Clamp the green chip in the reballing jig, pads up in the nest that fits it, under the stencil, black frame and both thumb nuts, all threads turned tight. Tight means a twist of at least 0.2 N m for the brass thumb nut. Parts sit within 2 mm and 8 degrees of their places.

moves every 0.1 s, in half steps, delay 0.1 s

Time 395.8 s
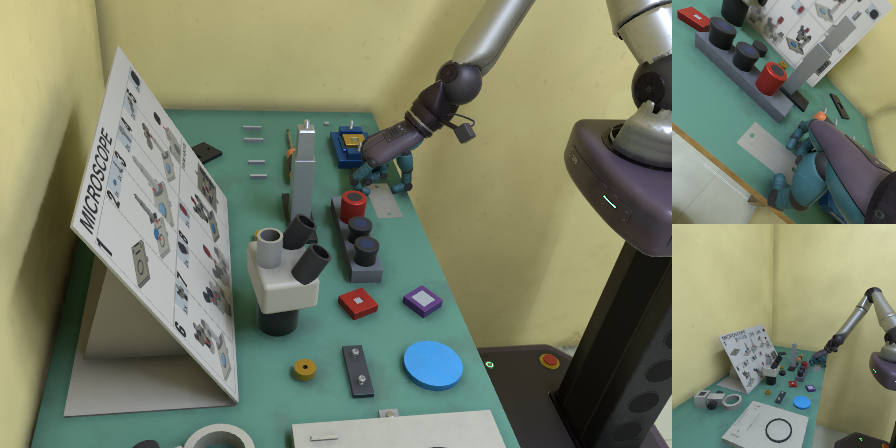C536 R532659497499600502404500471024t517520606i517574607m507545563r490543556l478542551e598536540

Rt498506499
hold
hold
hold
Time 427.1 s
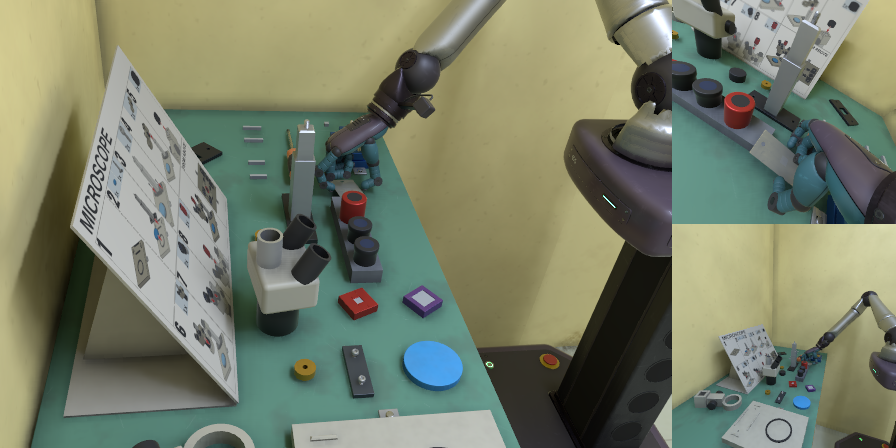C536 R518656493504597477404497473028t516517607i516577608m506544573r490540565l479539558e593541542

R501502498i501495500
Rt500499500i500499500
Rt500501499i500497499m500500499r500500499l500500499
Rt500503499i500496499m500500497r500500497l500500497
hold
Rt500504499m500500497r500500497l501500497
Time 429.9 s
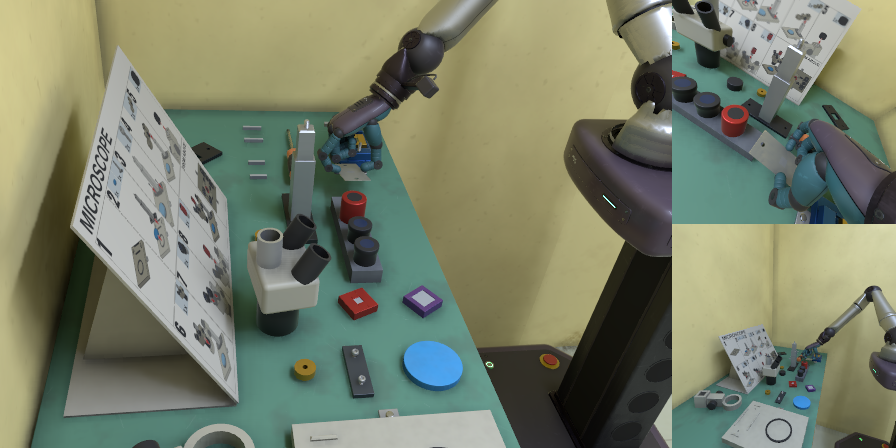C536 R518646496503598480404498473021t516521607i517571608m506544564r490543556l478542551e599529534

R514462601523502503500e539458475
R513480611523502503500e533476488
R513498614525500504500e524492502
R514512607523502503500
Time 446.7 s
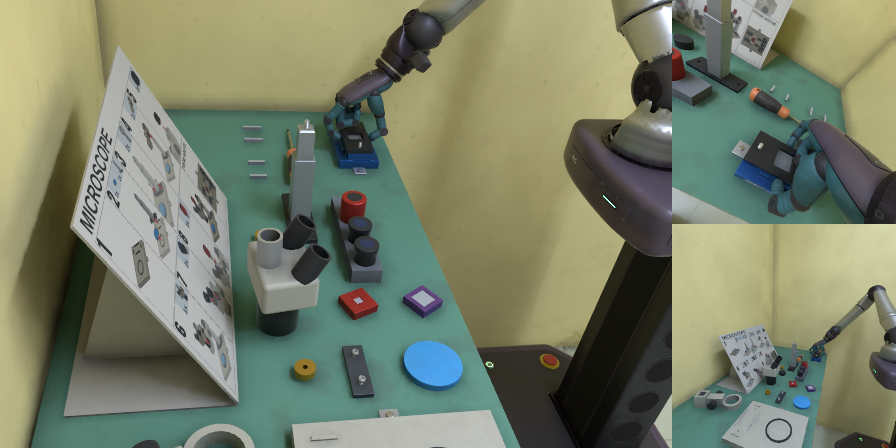C536 R521651530504598482401501484034t516513610i515581611m506544569r490541561l478540556e602533539

R503480500t500504496i501494496m500500504r500500504l501499504
R501468498500498500500t500504499i500498500l501500503
R501458498t500504500i501495499m500500499r500499500l501500501
R499440494500496500500t500508499i501492497m500500497r500500497l501501498
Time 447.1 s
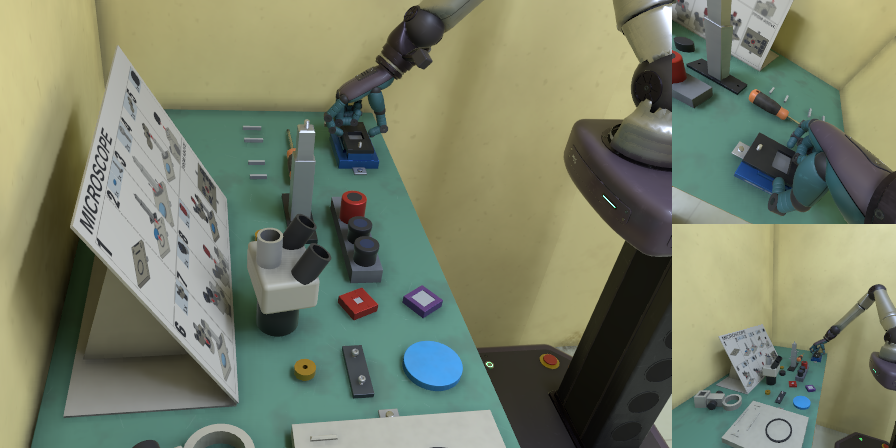C536 R521648530504598482401501484029t516517608i516578610m506544574r490541566l479539559e603530537

R496422489500492500500t501511497i502488495
R492400478502484501500t501500498i501497499m500500502r500500501l500500501
R485382467502476501500t501500499i500501501
R478372454504466501500t500495500i500501501m500500502r500500502
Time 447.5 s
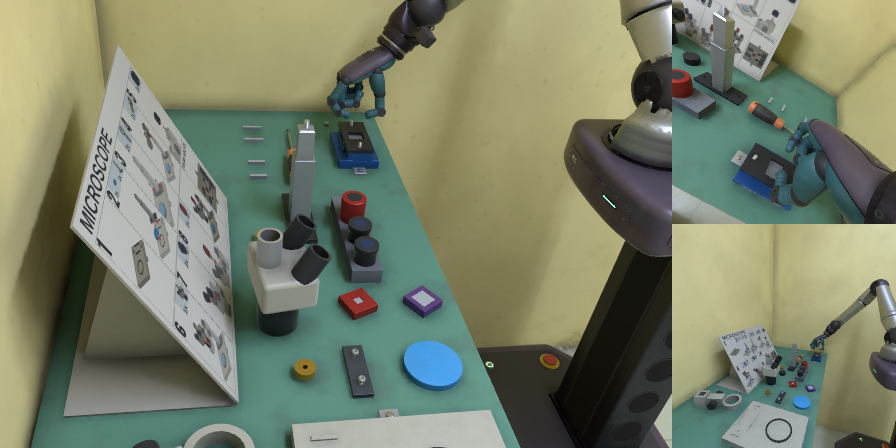C536 R520636528504598483402500479018t517523606i517569607m506544573r490540565l479539558e605522529

R473370445504456501500t500502499i501495499m500500498r500500499l500500499
R467374432504448501500t500501500i500500501m499500500r500500501l500500501
R464382424503442503500i499502501m500500501l500500501
R460390416503434503500r500500501
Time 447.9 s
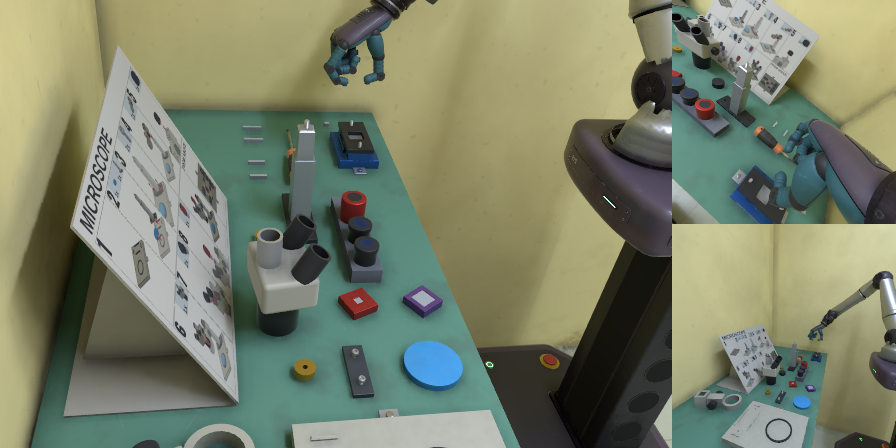C536 R516616519507599487410500456018t517523606i518568607m506544573r490540566l478539559e605515519

R456398411505430504500
R455410407503426505500
R454424404503424505500
R454438404501424506500
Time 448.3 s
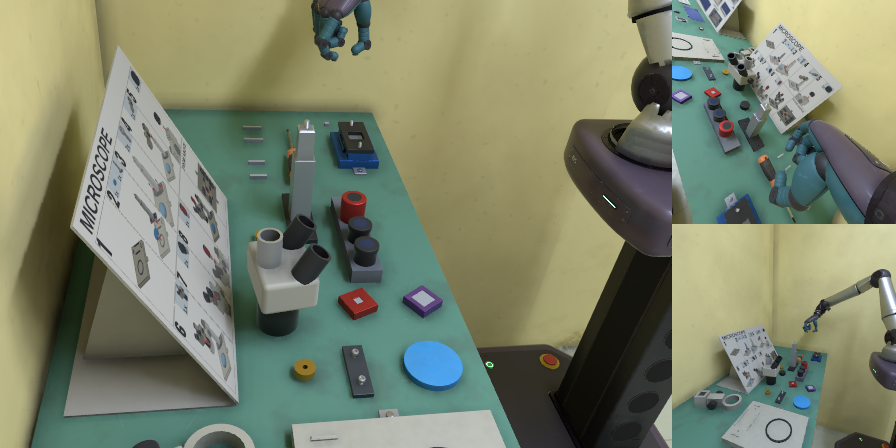C536 R509600505509599492433500426019t517523606i517571608m506544575r490540566l478539560e599516517

R454452404501424506500
R454466404501424506500
R454478404502424507500
R456496402499424507500
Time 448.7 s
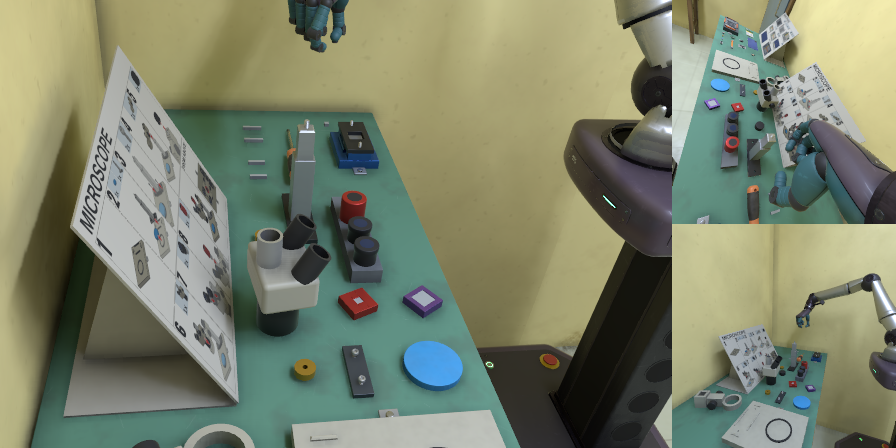C536 R501593490508600497469499405019t517523606i517571608m506544575r490540566l478539560e586523516

R456512402499424507500
R454536404498424506500
R454556404498424506500
R458580412498428506500
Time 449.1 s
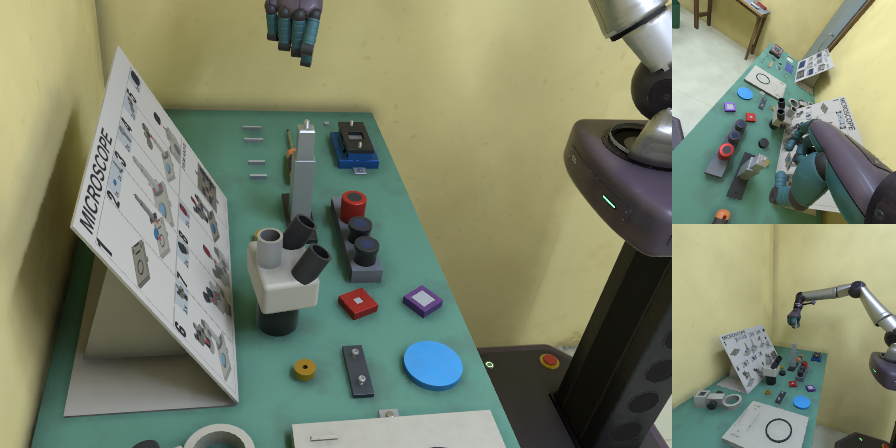C536 R494595475505600499511499401019t517523606i517571608m506544575r490540566l478539560e569535511

R463600419498436506500
R470616432498446506500
R476626444497456503500
R481634456497466503500
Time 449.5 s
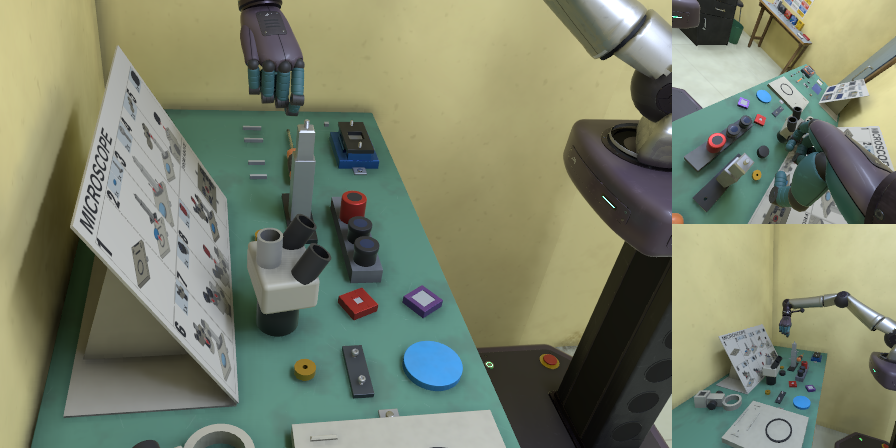C536 R487611463503600499544498410019t517523606i517571608m506544575r490540566l478539560e555550502

R486638466499472502500
R490640474500480503500
R494638482500484503500
R496628489
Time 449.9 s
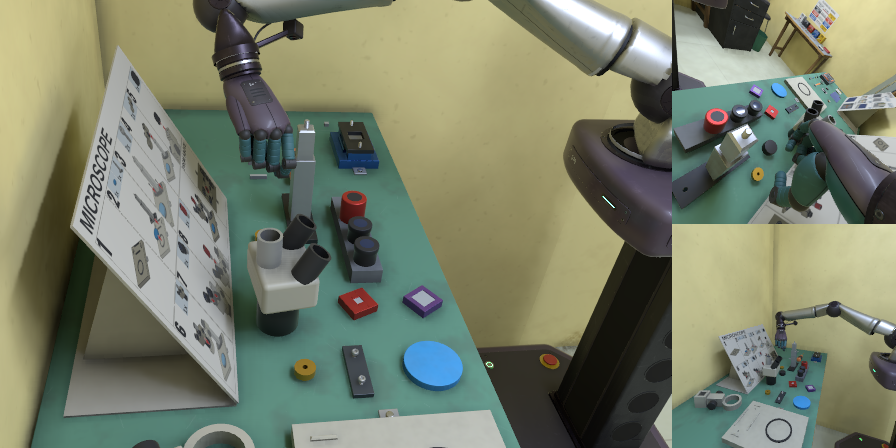C536 R485633457502600499558498418019t517523606i517571608m506544575r490540566l478539560e548564496

R498610493499494502500
R501584496
R501560498
R502536501
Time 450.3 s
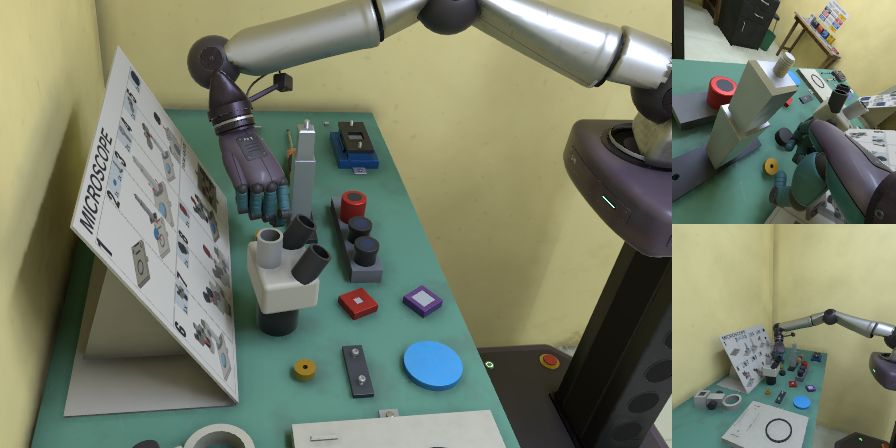C536 R484650456502600498561498420019t517523606i517571608m506544575r490540566l478539560e545573494

hold
hold
hold
hold
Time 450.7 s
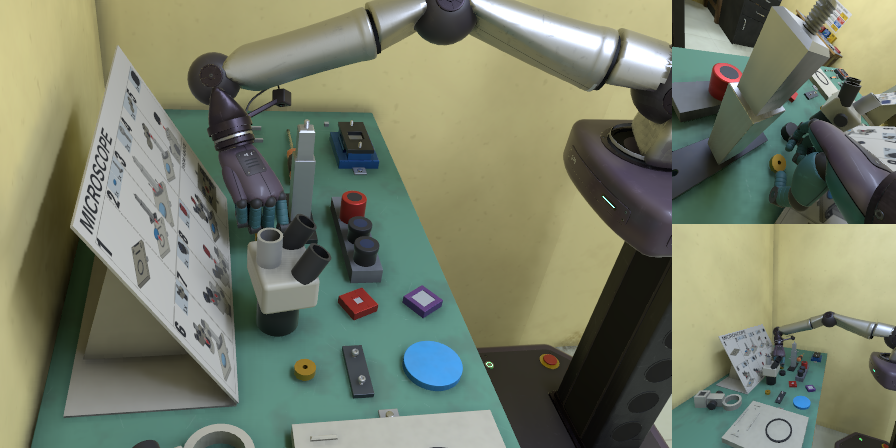C536 R484653456501600498561498420019t517523606i517571608m506544575r490540566l478539560e545574494

R503506500
R504512501
R504520501
R504522501t501505500i501495500
R503520500
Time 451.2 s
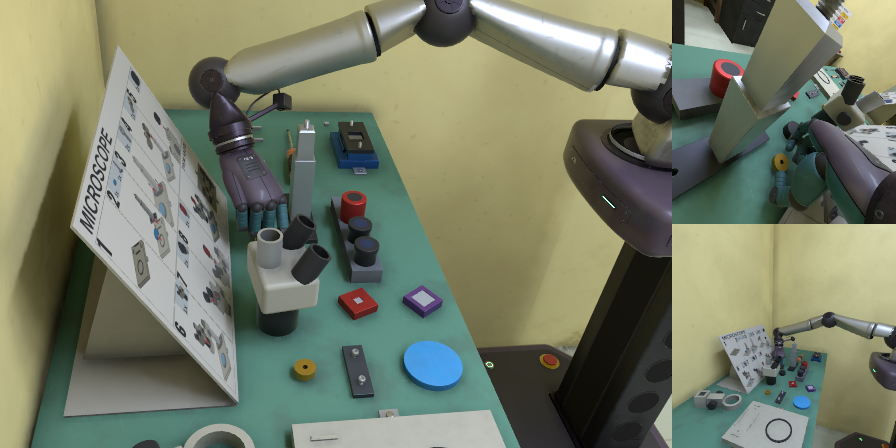C536 R484656456501600498561498420018t517524606i517570608m506544575r490540566l478539560e545576494

R503514500i501495500
R500508500t500502500i500495500
Rt499498499i500498499
Rt500501499i501496498m500500498r500500498l501500498
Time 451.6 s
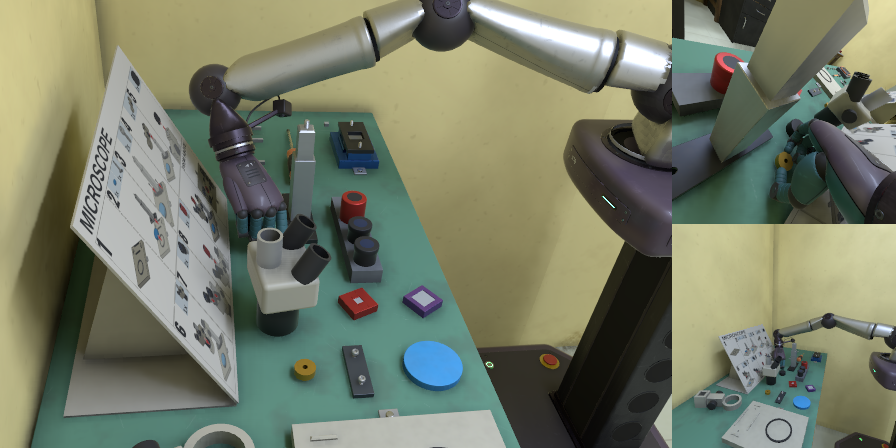C536 R484658456501600498560498420013t517526606i518565608m506544575r490540566l478539560e545577494

Rt500505498i501494497m500500497r500500497
R503500500t501506498m500500497r500500497l501501497
R503498500t501507498i501492498m500500497r500500497
R503494500m500500497r500500497l501500497
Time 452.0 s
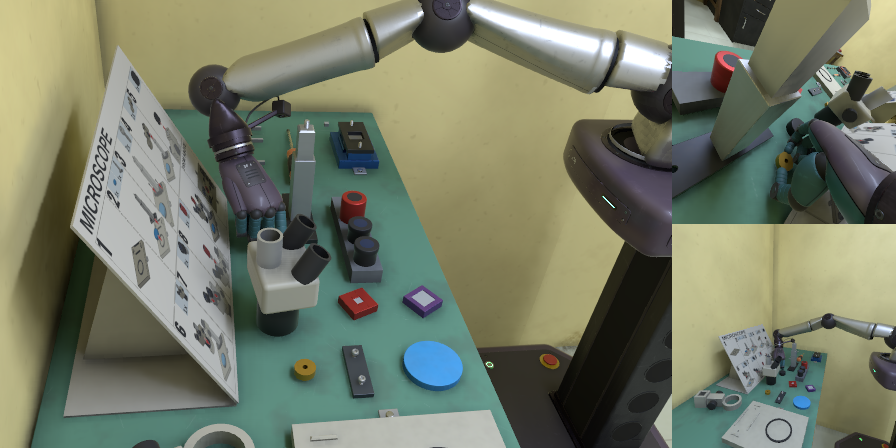C536 R484658456501600498560498420012t517528606i518565607m507544571r490540563l479540557e545577494

R503490500m500500497r500500497l500500498
R503484500t500507497i501492497m500500497r500500497l500500498
R503478500m500500497r500501497l500500498
R503480500
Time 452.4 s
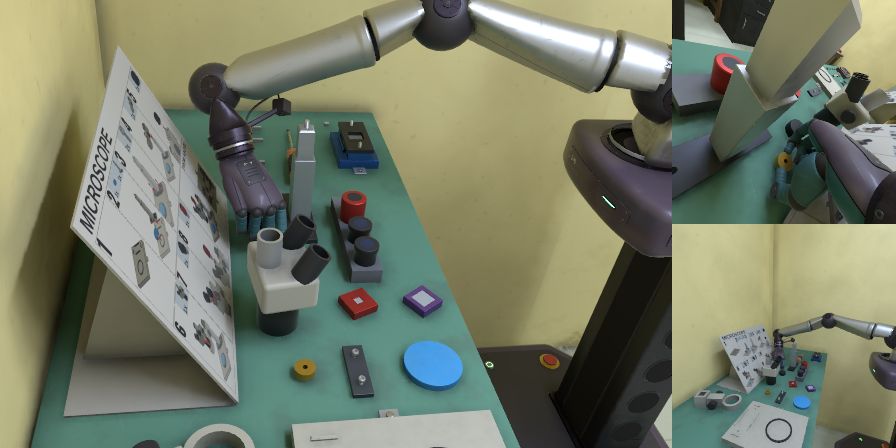C536 R484656456501600498561498420012t518528607i517564608m507544567r490540559l479540554e545576494

Rm500500497r500501498l500501498
hold
hold
R502498501m500501498r500501499l500501499
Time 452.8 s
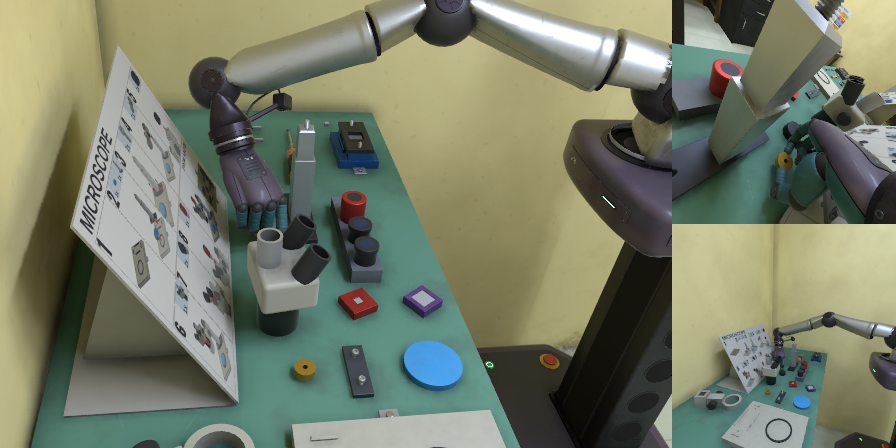C536 R484655456501600498560498420012t518528607i517564608m507545563r490542557l478541552e545575494

hold
R502490501
R502478501r499501499
R503456503
R503432503
R505406504500502500500
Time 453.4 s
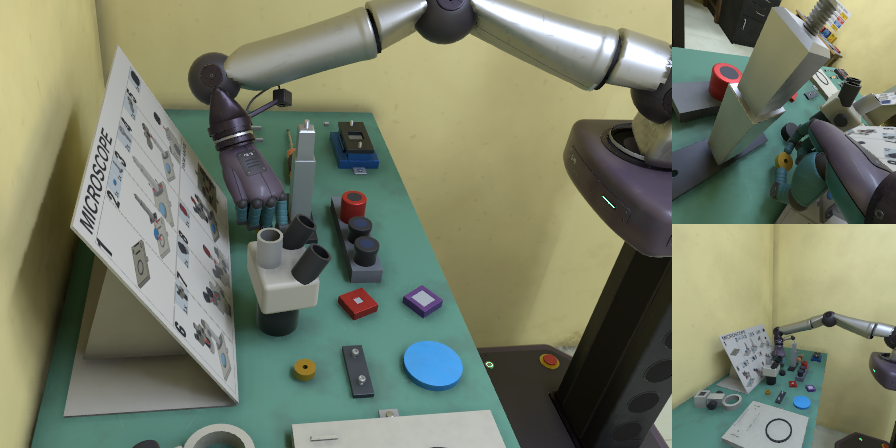C536 R484651456502600498561498420012t518528607i517564608m507545563r490543556l478542551e546572495

R507382508500506500500
R508364512500508500500
R513354516500512500500
R516350521500516500500
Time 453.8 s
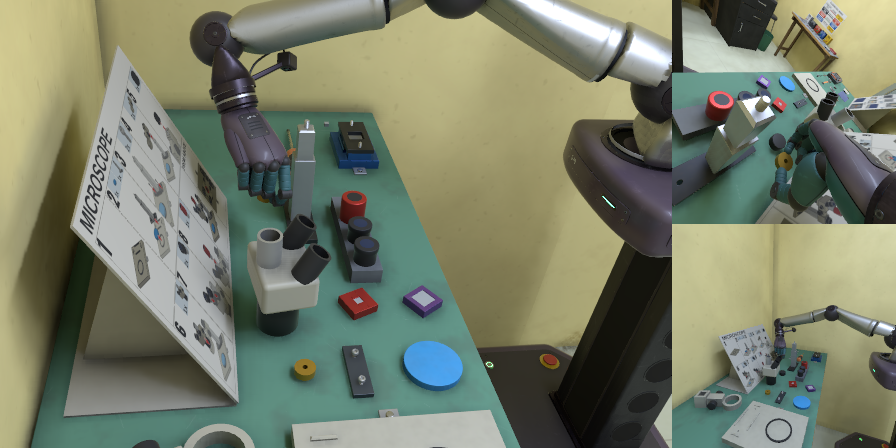C536 R485633457501600498558498419012t518528607i517564608m507545563r489543556l478542551e549560497

R520352526500520500500
R524354534500526500500
R527358543500530500500
R533362552500538500500
